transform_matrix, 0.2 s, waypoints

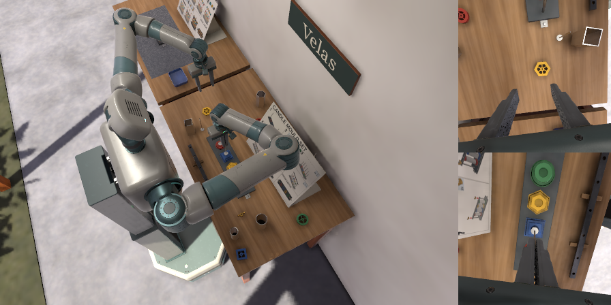R 392 98 1011, 0 1 -100, -100 1 0, 3. L 444 421 1062, 0 0 -100, -100 -1 0, 60. Base. Camera 166 -588 2335, 15 43 -89, 90 -44 -6
right matrix: -0.006 -1.000 -0.003 0.392 -1.000 0.006 0.011 0.098 -0.011 0.003 -1.000 1.011; gripper: 0.003
left matrix: 0.006 -1.000 0.005 0.444 -1.000 -0.006 -0.003 0.421 0.003 -0.005 -1.000 1.062; gripper: 0.060
base: 0.000 0.000 0.000

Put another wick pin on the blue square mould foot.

right matrix: 0.002 -1.000 0.004 0.392 -1.000 -0.002 0.001 0.099 -0.001 -0.004 -1.000 0.999; gripper: 0.000
left matrix: 0.006 -1.000 0.005 0.444 -1.000 -0.006 -0.002 0.421 0.002 -0.005 -1.000 1.062
